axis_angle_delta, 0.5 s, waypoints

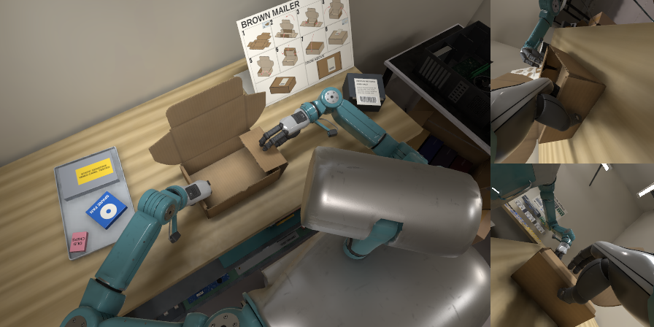R 497 -118 83, 10 71 -70, -10 70 71, 44, tips 15 17 124, 21 75 125, 4 76 125. L 500 141 31, 42 0 -91, 2 100 0, 4, tips 15 -39 124, 21 -57 125, 4 -57 124. Base. Camera 81 218 913, 42 -25 -87, -53 -85 -1

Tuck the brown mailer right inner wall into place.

right position: 0.1 3.3 -0.4; rotation: -0.99 -0.01 -0.14 15.8; gripper: 4.3; thumb: 0.0 0.1 0.0; index: 0.0 0.0 0.0; middle: 0.0 0.0 0.0
left position: 0.0 0.0 0.0; rotation: -0.79 -0.11 0.60 0.1; gripper: 0.0; thumb: 0.4 -2.6 -1.3; index: -0.1 1.6 -0.7; middle: 0.1 1.1 -0.5
